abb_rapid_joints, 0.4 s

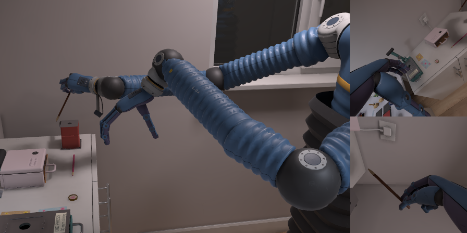R joints 52 38 -48 78 -24 -68 31, 961 -529 1055, 28 -84 -46, 88 3 47, 5, tips 15 32 144, 24 52 142, 7 51 142, -10 36 58. L joints 74 24 -72 99 42 -90 67, 775 -25 1084, 0 0 -100, -100 0 0, 116, tips 15 27 139, 23 -111 142, 6 -111 142, -11 -111 137. Torso joints 483. Camera 872 990 1579, -20 -90 -39, -98 20 3
T_ROB_R: MoveAbsJ [51.7,37.7,-47.5,77.8,-24.4,-68.4,30.7], vmax, fine, tool0;
T_ROB_R: g_MoveTo 4.6;
T_ROB_R: Set_thumb [14.6,31.7,144.1];
T_ROB_R: Set_index [23.5,51.9,141.9];
T_ROB_R: Set_middle [6.7,50.7,142.1];
T_ROB_R: Set_ring [-9.5,35.7,57.5];
T_ROB_L: MoveAbsJ [73.9,23.6,-71.6,98.8,41.9,-89.9,67.0], vmax, fine, tool0;
T_ROB_L: g_MoveTo 116.2;
T_ROB_L: Set_thumb [15.1,26.8,138.8];
T_ROB_L: Set_index [23.1,-110.9,142.1];
T_ROB_L: Set_middle [6.0,-110.8,142.1];
T_ROB_L: Set_ring [-10.6,-111.5,137.5];
Set_torso [482.9];

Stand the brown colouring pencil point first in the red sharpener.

T_ROB_R: MoveAbsJ [52.6,43.3,-52.9,79.5,-25.4,-57.0,24.6], vmax, fine, tool0;
T_ROB_R: g_MoveTo 0.0;
T_ROB_R: Set_thumb [15.9,42.3,144.0];
T_ROB_R: Set_index [22.4,47.3,140.6];
T_ROB_R: Set_middle [6.3,44.9,139.1];
T_ROB_R: Set_ring [-9.5,35.8,57.6];
